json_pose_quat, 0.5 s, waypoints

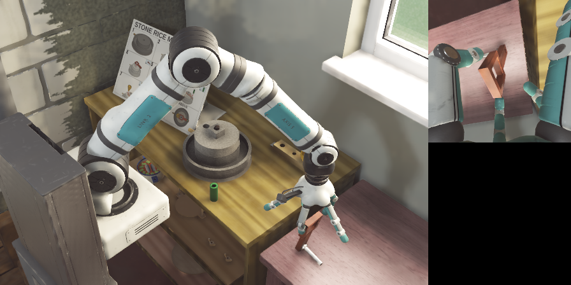R 469 -325 100, 0 0 -100, 96 28 0, 87, tips 0 -52 146, 111 -36 131, 30 42 146, -30 41 146, -111 -36 131. Base. Camera -381 -832 1199, 53 54 -66, 72 -70 0
{"arm": {"position": [0.469, -0.325, 0.100], "rotation": [0.001, -0.601, -0.799, -0.002], "gripper": 0.087, "thumb": [0.000, -0.052, 0.146], "index": [0.111, -0.036, 0.131], "middle": [0.030, 0.042, 0.146], "ring": [-0.030, 0.041, 0.146], "little": [-0.111, -0.036, 0.131]}, "base": [0.000, 0.000, 0.000]}

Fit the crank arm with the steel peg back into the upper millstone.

{"arm": {"gripper": 0.058, "thumb": [0.000, -0.036, 0.147], "index": [0.114, -0.036, 0.128], "middle": [0.021, 0.029, 0.146], "ring": [-0.021, 0.029, 0.146], "little": [-0.113, -0.036, 0.129]}}
